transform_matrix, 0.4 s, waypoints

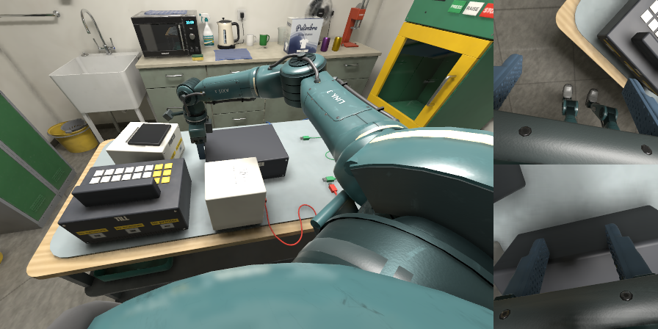R 584 -256 107, 2 2 -100, 87 -49 1, 60. L 484 233 369, 26 -1 -96, -1 -100 1, 105. Base. Head -40 45. Camera 94 -50 539, 54 -46 -71, -64 -77 0
right matrix: 0.485 0.874 0.025 0.584 0.874 -0.485 0.017 -0.256 0.026 0.014 -1.000 0.107; gripper: 0.060
left matrix: 0.964 -0.011 0.264 0.484 -0.008 -1.000 -0.012 0.233 0.264 0.010 -0.964 0.369; gripper: 0.105
base: 0.000 0.000 0.000
head: -0.699 0.784

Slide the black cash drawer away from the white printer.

right matrix: 0.489 0.872 0.010 0.573 0.872 -0.489 -0.008 -0.279 -0.002 0.012 -1.000 0.106
left matrix: 0.964 -0.010 0.267 0.481 -0.008 -1.000 -0.009 0.231 0.267 0.007 -0.964 0.371
head: -0.697 0.784
